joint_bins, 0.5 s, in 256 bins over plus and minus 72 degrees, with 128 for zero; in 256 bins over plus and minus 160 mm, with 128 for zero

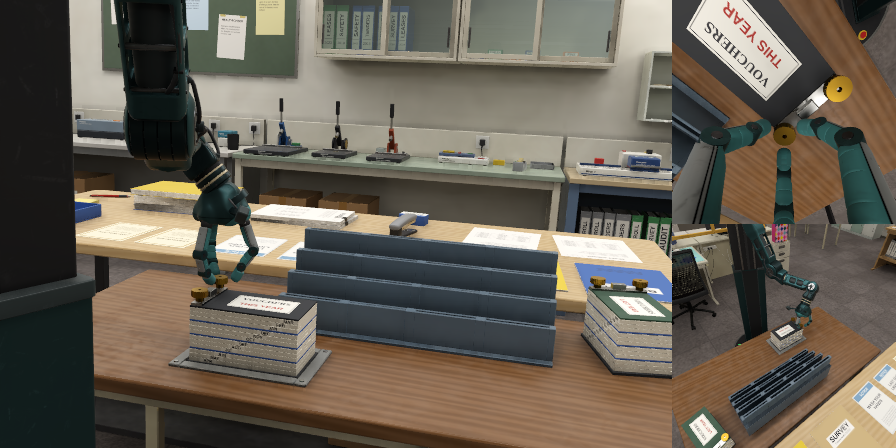R joints -42 23 66 -39 -94 -85, 437 229 134, -1 0 -100, -58 81 0, 36, tips 0 -26 152, 23 13 152, -23 13 152. Torso joints 828. Base. Camera -414 -603 461, 81 56 -19, 58 -82 4

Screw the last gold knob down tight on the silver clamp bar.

137 108 158 162 181 25 61 128 128 128 128 128 128 128 128 128 128 128 128 128
